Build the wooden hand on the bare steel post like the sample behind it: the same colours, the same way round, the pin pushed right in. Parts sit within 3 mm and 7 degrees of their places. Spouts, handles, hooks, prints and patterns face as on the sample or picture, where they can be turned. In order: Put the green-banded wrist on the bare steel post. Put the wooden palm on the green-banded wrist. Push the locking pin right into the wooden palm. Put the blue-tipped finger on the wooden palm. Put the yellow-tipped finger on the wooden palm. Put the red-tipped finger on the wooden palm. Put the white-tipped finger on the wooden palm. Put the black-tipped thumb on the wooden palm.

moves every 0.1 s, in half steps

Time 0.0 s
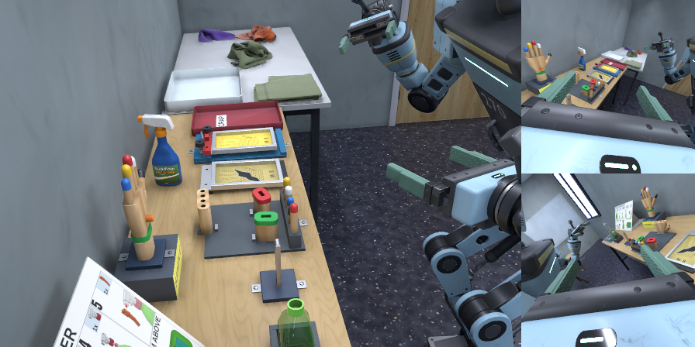C531 R562582535464511407415538537110e627638589 L555583391453508588588506546110e632636351

hold
B502502500
B507508500
B514516500
B520523500
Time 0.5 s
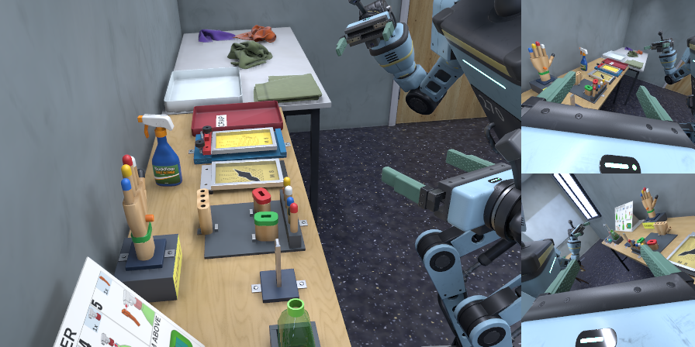C531 R558582531464511407415537537110e624638585 L551583386453508588588506546110e630636348

B525528500
B528531500
B529531500
B528530500
B525527500
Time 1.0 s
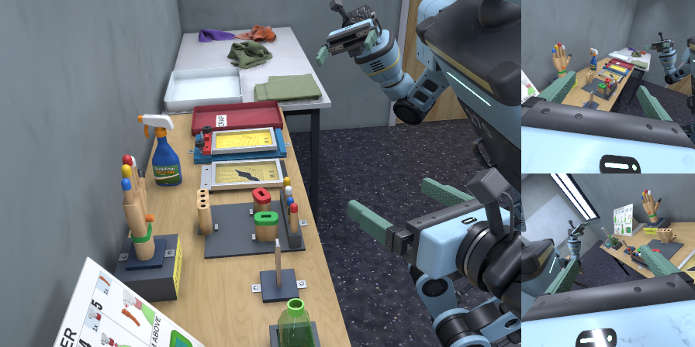C531 R544582513464511407415538537110e610638568 L536584368453508588588506546110e616636330

B520523500
B514516500
B507508500
hold
hold
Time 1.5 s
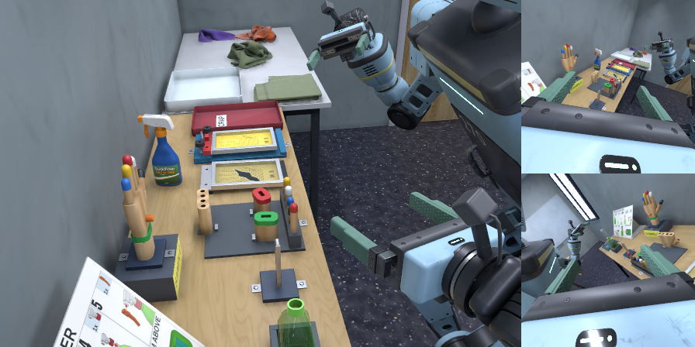C531 R539582506464511407415538537110e604638560 L532583362453508588588506546110e609636322

hold
hold
hold
hold
R494502494503500497460
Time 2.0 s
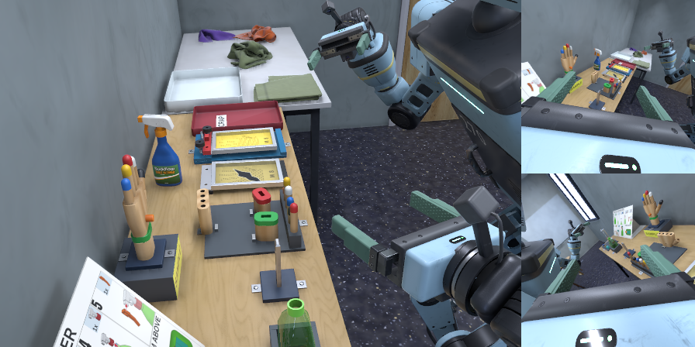C531 R539582506464512407415538537107e604638560 L532583362453508588588506546110e610636323

R483506487506502492460
R468512473512504485460
R455516460518506479464
R450518449521506474500
R450520445523508473500
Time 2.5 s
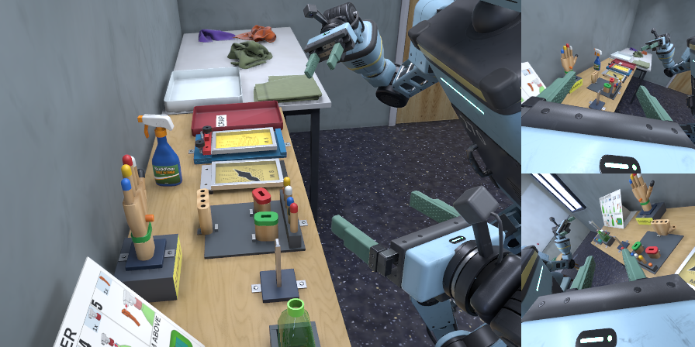C531 R528586496465532412425546547049e596625571 L532583362453508588588506546110e610636323

R455520447523510475500e438406548
R463520453520510477500e439412533
R467522458518512479500e437432514
R468524460519514481500e424470485
R467526456518514479500e412496464
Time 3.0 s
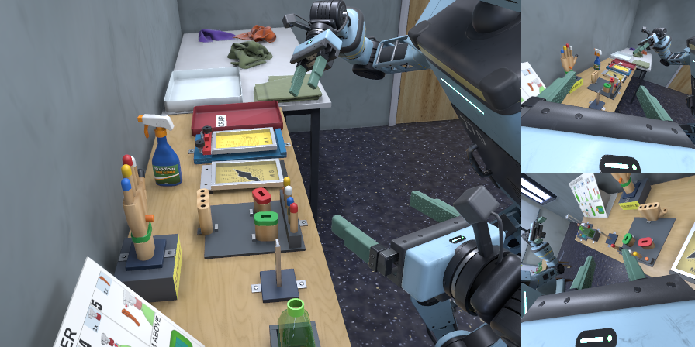C531 R518592484465555424441550563049e578606577 L532583362453508588588506546110e610636323

R467532450520516479500e403500448
R467538446523518480500
R466542442525520481500
R466546442526522483500e413490428
R468552443527524487500
